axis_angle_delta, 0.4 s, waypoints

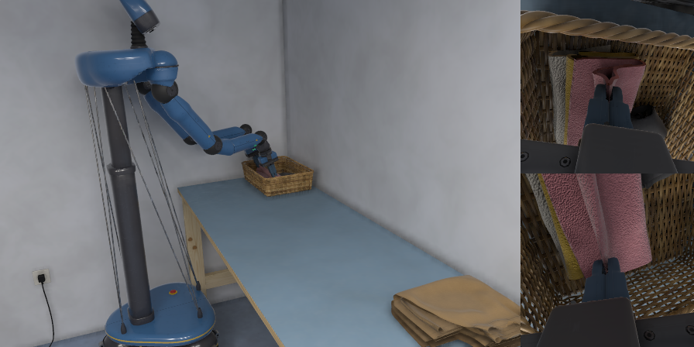R 663 -29 94, 31 -2 -95, 95 -5 31, 4. L 678 213 94, 31 -2 -95, 95 -6 31, 5. Base. Camera -343 -2194 788, 38 88 -28, 91 -41 -5

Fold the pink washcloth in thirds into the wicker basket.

right position: -0.5 0.0 -0.3; rotation: 0.31 0.86 -0.40 1.2; gripper: 0.0
left position: -0.4 0.0 -0.4; rotation: -0.10 0.89 -0.44 1.1; gripper: 0.0
base: 0.0 0.0 0.0
